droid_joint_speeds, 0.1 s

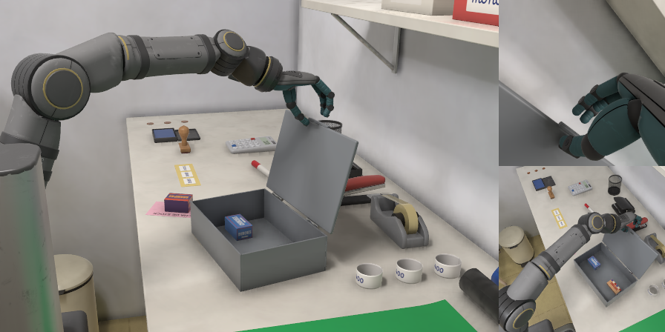R joints 51 18 -13 75 142 -35 -131, 287 -544 249, 1 -42 -91, 2 -91 42, 27, tips 12 19 104, 18 59 105, 3 59 105. Torso joints 449. Camera -710 -187 516, 92 -21 -33, -22 -97 0

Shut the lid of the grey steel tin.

[-0.41, -0.39, -0.25, 0.67, -0.76, 0.10, 0.83, 0.66, 0.000, 0.000, 0.000, 0.000, 0.000, 0.000, 0.000, 0.000, 0.000, 0.000]
